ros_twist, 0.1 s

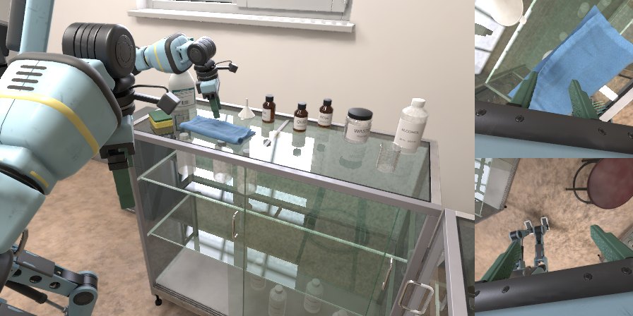R 360 -319 1148, 0 1 -100, 0 -100 -1, 110. L 642 227 1027, 21 4 -98, -31 -94 -10, 50. Camera 406 -809 1453, 25 83 -50, 96 -28 0

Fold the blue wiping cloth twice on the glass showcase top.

right_twist: {linear: {x: 0.000, y: 0.000, z: 0.000}, angular: {x: 0.00, y: 0.00, z: 0.00}}
right_gripper: {position: 0.110}
left_twist: {linear: {x: -0.084, y: 0.068, z: -0.001}, angular: {x: -0.24, y: 0.10, z: 1.18}}
left_gripper: {position: 0.050}
